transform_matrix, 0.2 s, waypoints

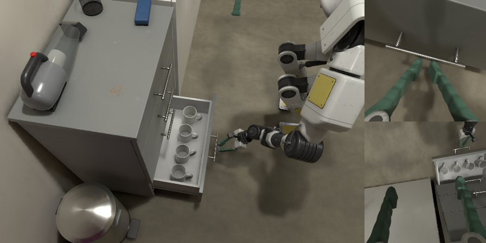R 521 19 825, -2 0 -100, 0 100 0, 124. L 477 356 168, 62 7 -78, 11 -99 0, 15. Camera 567 977 1521, 9 -48 -87, -98 -17 -1
right matrix: -1.000 0.003 -0.023 0.521 0.003 1.000 0.001 0.019 0.023 0.001 -1.000 0.825; gripper: 0.124
left matrix: 0.779 0.111 0.618 0.477 0.085 -0.994 0.071 0.356 0.622 -0.002 -0.783 0.168; gripper: 0.015

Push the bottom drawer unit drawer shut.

right matrix: -1.000 -0.002 -0.029 0.521 -0.002 1.000 -0.003 0.019 0.029 -0.003 -1.000 0.825
left matrix: 0.739 0.116 0.664 0.556 0.088 -0.993 0.076 0.357 0.668 0.002 -0.744 0.169
